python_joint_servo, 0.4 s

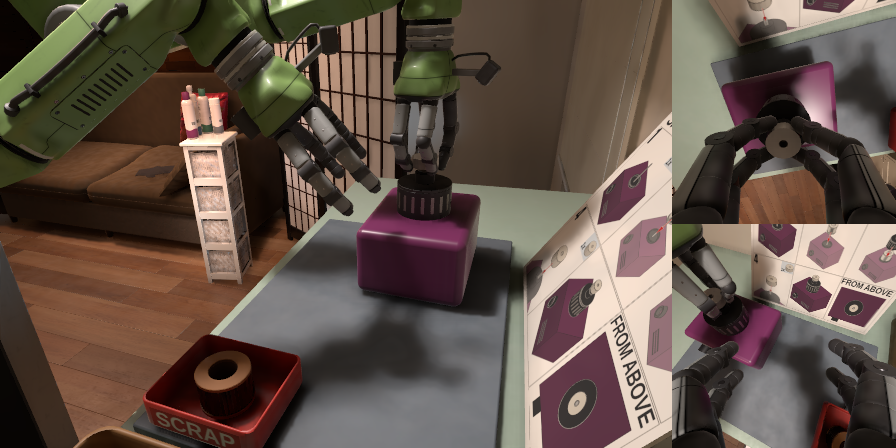R joints -35 -1 57 70 137 105 -111, 582 97 219, 60 21 -77, 33 -95 0, 100, tips 18 -58 146, 18 58 147, -18 58 147, -18 -58 147. L joints 5 36 55 13 132 131 -162, 652 247 192, 0 0 -100, -34 -94 0, 14, tips 19 14 145, 18 -16 146, -18 -15 145, -18 14 146. Torso joints 754. Base. Camera 705 -377 382, -26 87 -42, 96 27 -4
right.servo_j([-0.606, -0.025, 0.996, 1.221, 2.386, 1.840, -1.930])
right.gripper.move(0.100)
right.move_thumb(0.018, -0.058, 0.146)
right.move_index(0.018, 0.058, 0.147)
right.move_middle(-0.018, 0.058, 0.147)
right.move_ring(-0.018, -0.058, 0.147)
left.servo_j([0.085, 0.636, 0.960, 0.222, 2.308, 2.289, -2.834])
left.gripper.move(0.014)
left.move_thumb(0.019, 0.014, 0.145)
left.move_index(0.018, -0.016, 0.146)
left.move_middle(-0.018, -0.015, 0.145)
left.move_ring(-0.018, 0.014, 0.146)
torso.move(0.754)
base.move(0.000, 0.000, 0.000)

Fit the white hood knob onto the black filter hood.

right.move_middle(-0.018, 0.058, 0.146)
right.move_ring(-0.018, -0.057, 0.147)
left.servo_j([0.085, 0.634, 0.959, 0.225, 2.309, 2.289, -2.826])
left.gripper.move(0.028)
left.move_thumb(0.019, 0.024, 0.145)
left.move_index(0.018, -0.024, 0.146)
left.move_middle(-0.018, -0.023, 0.145)
left.move_ring(-0.018, 0.023, 0.146)
